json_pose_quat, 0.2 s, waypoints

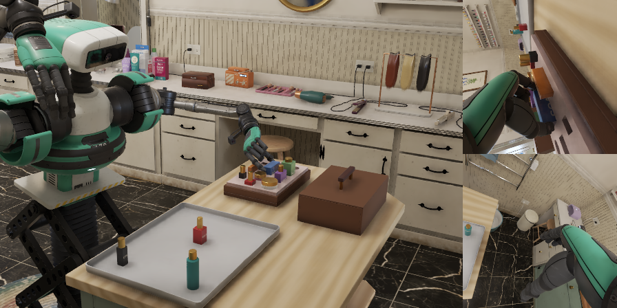R 464 -354 429, 0 0 -100, 98 -21 0, 96, tips 15 -12 123, 21 106 124, 4 106 125, -13 107 122, -28 104 102. L 394 473 64, 79 12 -61, -17 99 -2, 43, tips 15 -10 125, 15 -91 127, 6 -45 63, -10 -43 56, -22 -42 51. Base. Camera 1370 -953 691, -59 74 -32, 78 63 1
{"right": {"position": [0.464, -0.354, 0.429], "rotation": [0.000, 0.778, 0.629, 0.000], "gripper": 0.096, "thumb": [0.015, -0.012, 0.123], "index": [0.021, 0.106, 0.124], "middle": [0.004, 0.106, 0.125], "ring": [-0.013, 0.107, 0.122], "little": [-0.028, 0.104, 0.102]}, "left": {"position": [0.394, 0.473, 0.064], "rotation": [0.443, -0.081, 0.892, 0.028], "gripper": 0.043, "thumb": [0.015, -0.010, 0.125], "index": [0.015, -0.091, 0.127], "middle": [0.006, -0.045, 0.063], "ring": [-0.010, -0.043, 0.056], "little": [-0.022, -0.042, 0.051]}, "base": [0.000, 0.000, 0.000]}

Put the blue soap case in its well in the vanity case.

{"right": {"position": [0.464, -0.355, 0.429]}, "left": {"position": [0.393, 0.473, 0.062], "gripper": 0.029, "thumb": [0.015, -0.018, 0.124], "index": [0.015, -0.082, 0.128], "middle": [0.006, -0.045, 0.062], "ring": [-0.011, -0.042, 0.056], "little": [-0.021, -0.042, 0.051]}}
